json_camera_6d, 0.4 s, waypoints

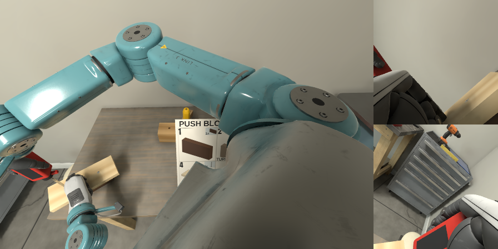R -424 126 404, -6 63 78, -98 -17 6, 31, tips -6 22 121, 23 63 124, 6 73 126. L -370 198 533, -45 5 89, 46 87 18, 0, tips 21 -44 80, 17 -46 124, 6 -44 75. Base. Head -55 49. Camera 627, 0 -65 -76
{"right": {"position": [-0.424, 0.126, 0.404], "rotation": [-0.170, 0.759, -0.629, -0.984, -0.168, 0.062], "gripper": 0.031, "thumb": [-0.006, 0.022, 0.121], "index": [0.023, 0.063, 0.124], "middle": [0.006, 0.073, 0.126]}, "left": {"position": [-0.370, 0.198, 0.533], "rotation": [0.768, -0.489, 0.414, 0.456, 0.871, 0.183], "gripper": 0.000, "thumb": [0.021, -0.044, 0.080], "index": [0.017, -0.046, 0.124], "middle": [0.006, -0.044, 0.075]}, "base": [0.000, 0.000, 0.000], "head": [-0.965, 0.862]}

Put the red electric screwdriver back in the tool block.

{"right": {"position": [-0.425, 0.121, 0.397], "rotation": [-0.178, 0.757, -0.628, -0.982, -0.179, 0.063], "gripper": 0.017, "thumb": [0.016, 0.072, 0.100], "index": [0.020, 0.036, 0.111], "middle": [0.004, 0.052, 0.118]}, "left": {"position": [-0.370, 0.205, 0.539], "rotation": [0.766, -0.490, 0.416, 0.464, 0.869, 0.171], "gripper": 0.000, "thumb": [0.021, -0.044, 0.080], "index": [0.018, -0.039, 0.121], "middle": [0.006, -0.044, 0.074]}, "base": [0.000, 0.000, 0.000], "head": [-0.965, 0.862]}
